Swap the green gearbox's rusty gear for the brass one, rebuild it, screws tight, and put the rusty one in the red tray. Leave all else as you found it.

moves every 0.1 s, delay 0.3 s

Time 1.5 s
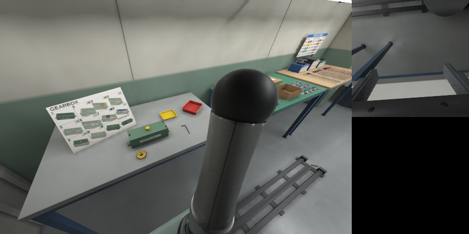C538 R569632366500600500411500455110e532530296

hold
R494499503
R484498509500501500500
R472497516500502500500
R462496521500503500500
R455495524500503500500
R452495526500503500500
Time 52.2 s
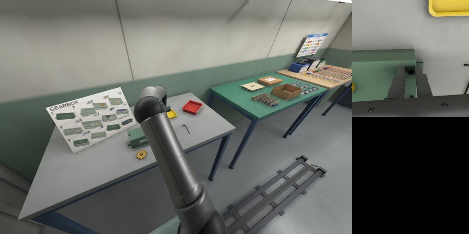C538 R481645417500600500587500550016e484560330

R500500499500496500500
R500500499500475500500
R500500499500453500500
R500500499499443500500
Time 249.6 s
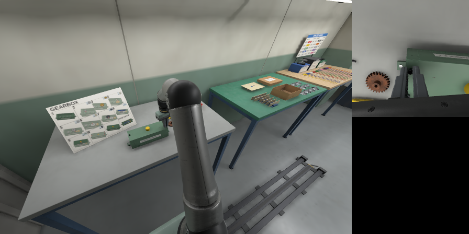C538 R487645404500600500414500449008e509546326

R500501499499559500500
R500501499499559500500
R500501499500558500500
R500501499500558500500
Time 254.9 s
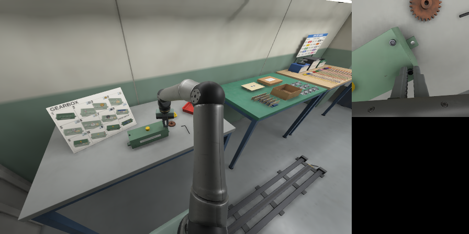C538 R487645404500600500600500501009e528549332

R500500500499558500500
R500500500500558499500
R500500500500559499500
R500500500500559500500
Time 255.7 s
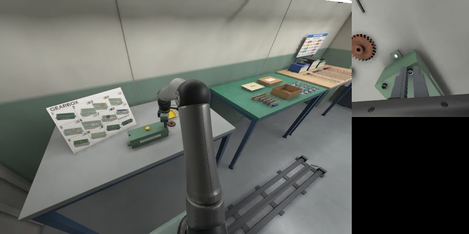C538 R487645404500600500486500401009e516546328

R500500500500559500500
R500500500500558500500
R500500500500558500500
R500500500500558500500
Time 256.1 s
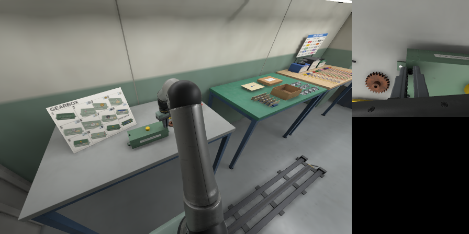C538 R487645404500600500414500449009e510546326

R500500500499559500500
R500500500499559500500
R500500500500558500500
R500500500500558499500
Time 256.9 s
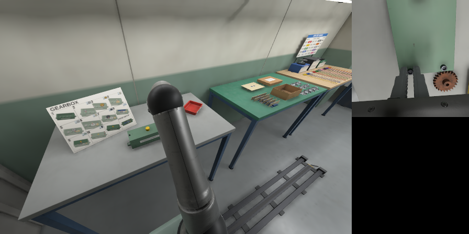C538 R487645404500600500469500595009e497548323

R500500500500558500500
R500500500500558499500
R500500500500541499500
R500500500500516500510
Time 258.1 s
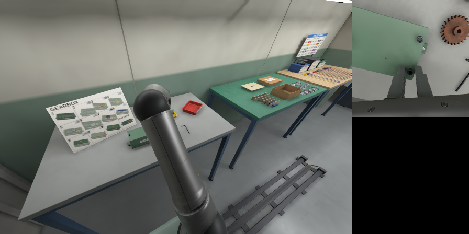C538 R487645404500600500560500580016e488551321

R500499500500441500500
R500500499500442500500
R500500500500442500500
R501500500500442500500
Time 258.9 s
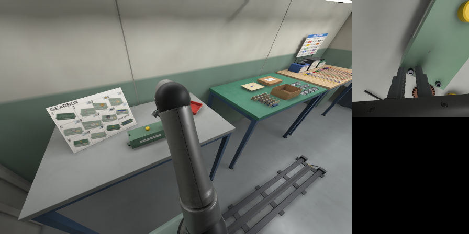C538 R487645404500600500409500541016e502547324

R500500500500442500500
R500500500500441500500
R500500500500442500500
R500500500500442500500
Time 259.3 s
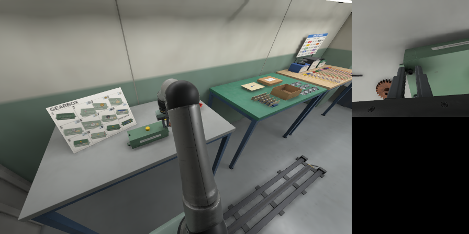C538 R487645404500600500411500454016e508546326

R500500500500442500500
R500500500500442500500
R500500500500441500500
R500500500500442500500
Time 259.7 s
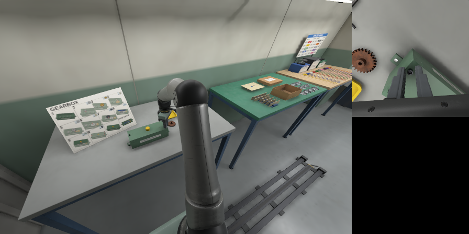C538 R487645404500600500480500402016e514546328

R500500500500442500500
R500500500500441500500
R500500500500442501500
R500501500500443501500
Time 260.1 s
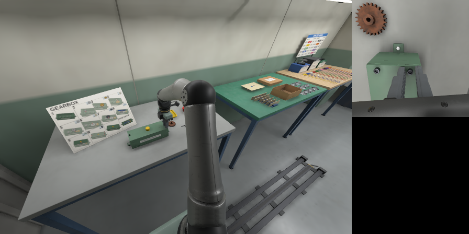C538 R487645404500600500564500423016e521547330

R500500500501459500500
R500500500500483500500
hold
hold
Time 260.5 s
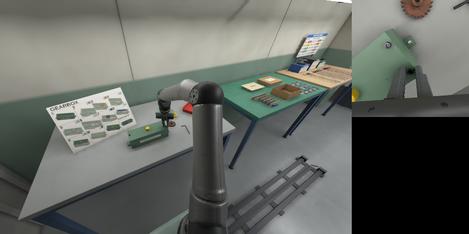C538 R487645404500600500600500498016e527549332

R500500500500500500484
hold
hold
hold
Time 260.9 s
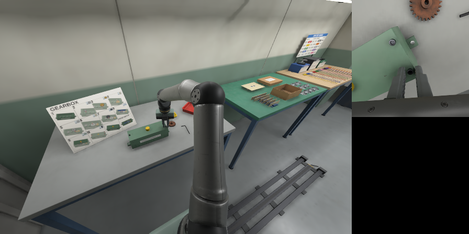C538 R487645404500600500600500506016e528550333

R500500500500501500500
R500500500500518500500
R500500500500542500500
R500500500500555500500
R500500500500558500500
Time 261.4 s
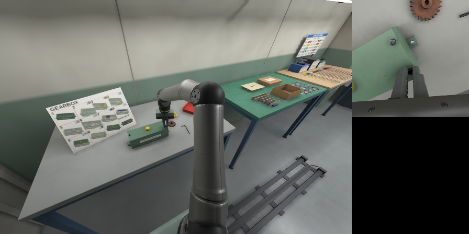C538 R487645404500600500600500505008e528550333

R500500500500558499500
R500500500500558499500
R500500500500559500500
R501501500500559500500
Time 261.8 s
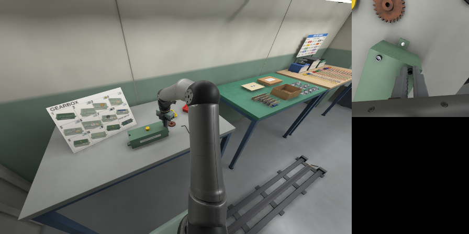C538 R487645404499600500576500436008e523548330

R501501500500558500500
R501500500499558500500
R500500500499558500500
R500500499500559499500
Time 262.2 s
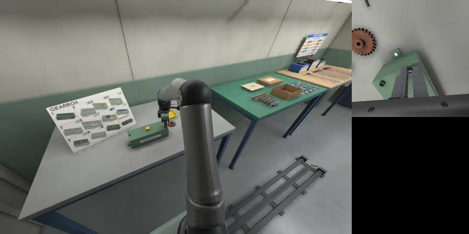C538 R487645404499600500497500400008e516547328

R500501499500559499500
R500501499499558500500
R500501499499558500500
R500501499500558500500
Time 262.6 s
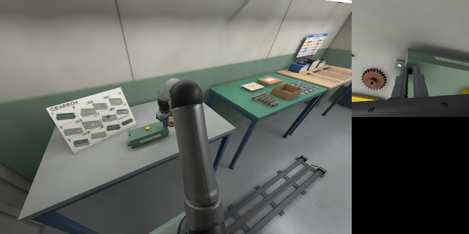C538 R487645404500600500420500440008e510546326

R500501499500558500500
R500501499499558500500
R500501499499559500500
R500501499500559500500
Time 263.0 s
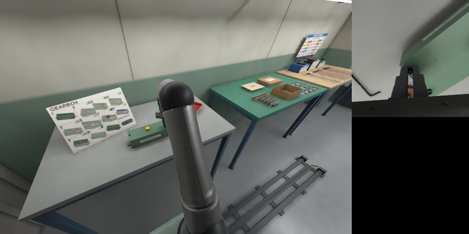C538 R487645404500600500403500525008e504546324

R500501499500558500500
R500501500500558500500
R500501500500558500500e480507496
R500501500500558500500
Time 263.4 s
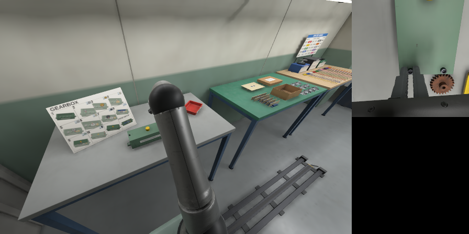C538 R487645404500600500459500591008e497548323

R500501500499558500500
R500501500499558500500
R500500500500541499500
R500500500500516499500
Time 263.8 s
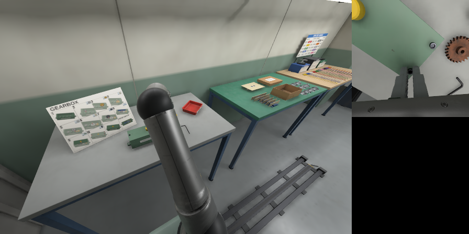C538 R487645404500600500545500589008e489550321

R500500500500503500500
hold
R500500500500500500513
hold
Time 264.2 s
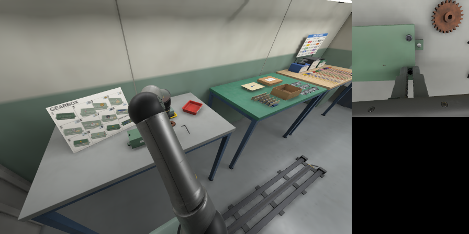C538 R487645404500600500587500549008e484552321

hold
R501493501
R504483501500500500503
R518484506500503500500
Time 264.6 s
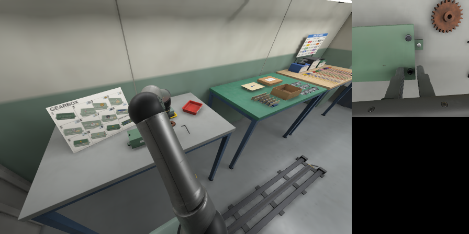C538 R487645404500600500588500548021e484552321

R536493512500505500500
R547502517500507500500
R550506518500508500500
R550510517500507500500
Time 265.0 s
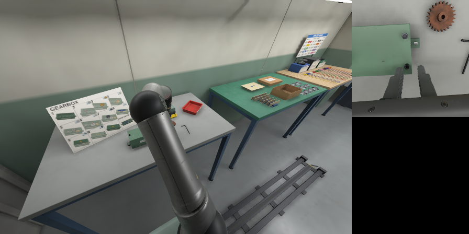C538 R491640405500600500588500547024e486551321

R549513517500507500500
R540520514500506500500
R528529510500504500500
R516530505501503500500
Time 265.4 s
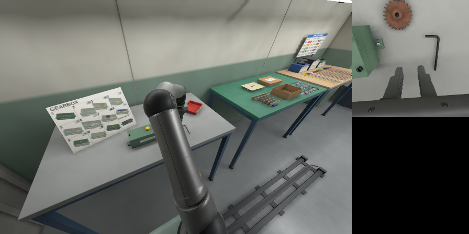C538 R512642413500600500593500537024e493554329

R507525502
R501516500
hold
hold
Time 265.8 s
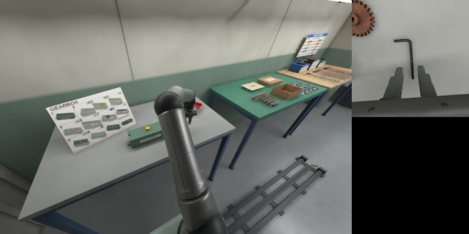C538 R525653417499600500595501530024e498561338

hold
R500509500
R500518499500501500500
R500519499
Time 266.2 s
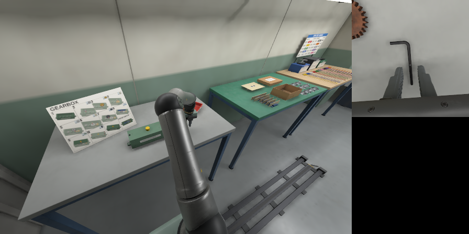C538 R526657417500600500595500530024e498562339

R500514499
R499508500
R499502500500500500476
R500499500
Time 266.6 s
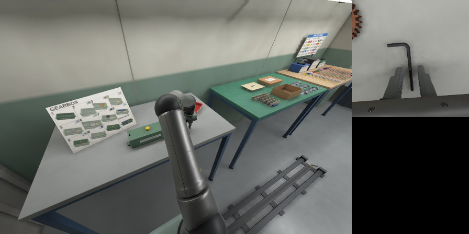C538 R526663417500600500596500529024e498564341

hold
hold
R500498500
R500488500
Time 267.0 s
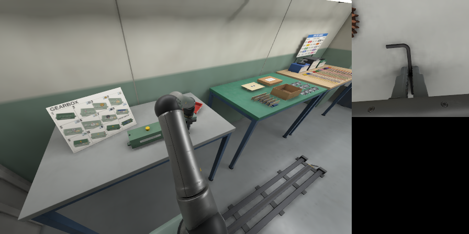C538 R525665417500600500596500529005e498565341

R499476500500499500500
R497462499500496500500
R494454498500489500500
R486458495500473500500
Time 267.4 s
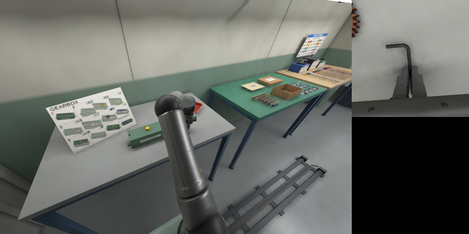C538 R525663417500600500596500529005e498564341

R477468492499458500500
R472480490499449500500
R471490489500446500500
R470496489500446500500
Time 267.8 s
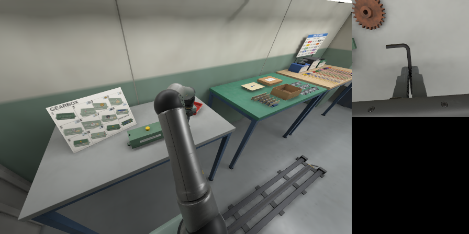C538 R522645416500600501587500549005e499556334

R470498489500445500500
R470500489500445500500
R470500489500445500500
R470500489500445500500
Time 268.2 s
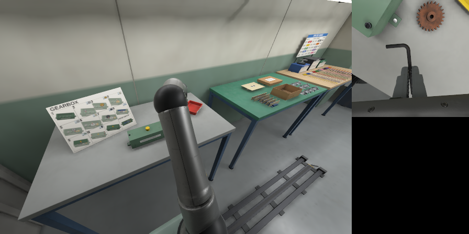C538 R509639411500600500525500597005e501549327

R471500490500445501500
R471500490499445500500
R471500489499446500500
R470500489500446500500
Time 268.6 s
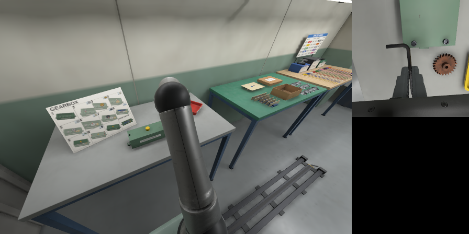C538 R496639406500600500444500583005e502546323

R471501489500446500500
R474505491500452500500
R478510493500460501500
R488513496500477501500
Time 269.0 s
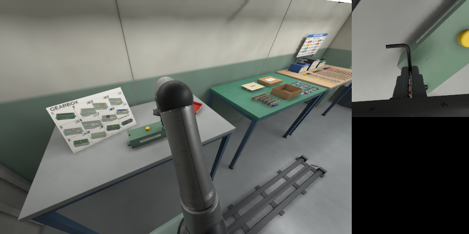C538 R483639402500600500401500513005e503544321

R497514498500493500500
R500509499
hold
R500499500500500500500
